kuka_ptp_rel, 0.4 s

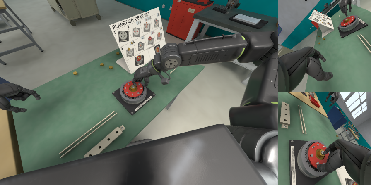R joints 110 55 -114 130 89 -38 2, 404 -83 107, 6 3 -100, 31 95 4, 21, tips 13 16 105, 12 63 106, 5 36 61, -9 34 54, -18 33 49. L joints 126 106 -105 132 101 -74 -6, 353 340 181, 0 0 -100, -82 58 0, 25, tips 13 -13 105, 13 -66 105, 6 -37 63, -9 -34 55, -18 -32 50. Torso joints 649. Base. Head -13 57. Camera 121 -14 485, 53 -12 -84, -22 -98 0

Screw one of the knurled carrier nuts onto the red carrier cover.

R: PTP_REL {A1 8.48, A2 3.54, A3 3.19, A4 0.53, A5 11.49, A6 -6.43, A7 -2.97}
R: GRIP(25.1)
R: SET_thumb({thumb_x 0.0, thumb_y -1.0, thumb_z 0.0})
R: SET_index({index_x 0.0, index_y 0.9, index_z 0.0})
R: SET_little({little_x -0.4, little_y -0.6, little_z 1.3})
L: PTP_REL {A1 -2.73, A2 -12.26, A3 -3.63, A4 -1.51, A5 -7.11, A6 8.20, A7 13.27}
L: GRIP(25.4)
